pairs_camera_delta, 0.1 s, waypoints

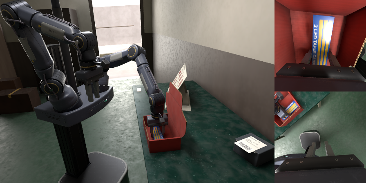R -181 22 714, 6 93 37, -43 36 -83, 30. L 118 251 992, 6 93 37, -99 9 -6, 53. Base. Camera 622, -6 -93 -37

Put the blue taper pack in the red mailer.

R: position x=+0 y=+0 z=+0 rotation rx=+0.3 ry=-0.2 rz=+0.4 | L: position x=+0 y=-3 z=+4 rotation rx=-0.3 ry=+0.2 rz=+0.0 grip=-10 | base forward=+0 left=+0 turn_left=+0.0
